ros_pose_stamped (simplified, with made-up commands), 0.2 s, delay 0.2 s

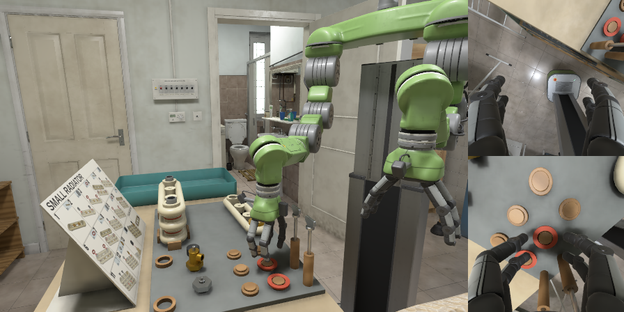R 564 -27 68, 0 0 -100, -96 -27 0, 55, tips 18 -36 146, 18 35 147, -18 36 147, -18 -36 147. L 460 253 210, 0 0 -100, 0 -100 0, 126, tips 18 74 147, 18 -74 147, -18 -74 147, -18 74 147. Base. Camera 1043 424 458, -62 -75 -21, -77 64 -2
right_pose: {position: {x: 0.5641, y: -0.0269, z: 0.0678}, orientation: {x: 0.798, y: -0.602, z: 0.000, w: 0.000}}
right_gripper: {position: 0.0553}
right_thumb: {thumb_x: 0.0182, thumb_y: -0.0358, thumb_z: 0.1464}
right_index: {index_x: 0.0184, index_y: 0.0355, index_z: 0.1469}
right_middle: {middle_x: -0.0184, middle_y: 0.0359, middle_z: 0.1465}
right_ring: {ring_x: -0.0184, ring_y: -0.0359, ring_z: 0.1467}
left_pose: {position: {x: 0.4605, y: 0.2531, z: 0.2100}, orientation: {x: -1.000, y: 0.001, z: 0.001, w: 0.000}}
left_gripper: {position: 0.1261}
left_thumb: {thumb_x: 0.0184, thumb_y: 0.0740, thumb_z: 0.1466}
left_index: {index_x: 0.0184, index_y: -0.0741, index_z: 0.1465}
left_middle: {middle_x: -0.0184, middle_y: -0.0741, middle_z: 0.1465}
left_ring: {ring_x: -0.0184, ring_y: 0.0741, ring_z: 0.1465}
base: {forward: 0.0000, left: 0.0000, turn_left: 0.000}

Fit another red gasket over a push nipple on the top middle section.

right_pose: {position: {x: 0.5649, y: -0.0275, z: 0.0364}, orientation: {x: 0.798, y: -0.602, z: 0.000, w: 0.000}}
right_gripper: {position: 0.0557}
right_thumb: {thumb_x: 0.0182, thumb_y: -0.0360, thumb_z: 0.1464}
right_index: {index_x: 0.0184, index_y: 0.0358, index_z: 0.1469}
right_middle: {middle_x: -0.0184, middle_y: 0.0362, middle_z: 0.1466}
right_ring: {ring_x: -0.0184, ring_y: -0.0362, ring_z: 0.1467}
left_pose: {position: {x: 0.4603, y: 0.2529, z: 0.2102}, orientation: {x: -1.000, y: 0.001, z: 0.001, w: 0.001}}
